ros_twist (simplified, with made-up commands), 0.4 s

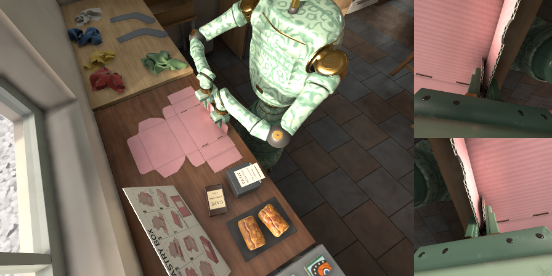R 410 -117 34, 1 0 -100, 100 0 1, 11. L 412 38 33, 1 0 -100, -100 -1 -1, 11. Base. Camera 762 554 950, -23 -45 -86, -87 50 -4

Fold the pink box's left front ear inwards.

right_twist: {linear: {x: 0.079, y: -0.001, z: 0.012}, angular: {x: 0.00, y: 0.07, z: 0.01}}
right_gripper: {position: 0.071}
left_twist: {linear: {x: 0.076, y: -0.001, z: 0.011}, angular: {x: 0.00, y: 0.08, z: 0.02}}
left_gripper: {position: 0.073}
cmd_vel: {linear: {x: 0.000, y: 0.000}, angular: {z: 0.000}}
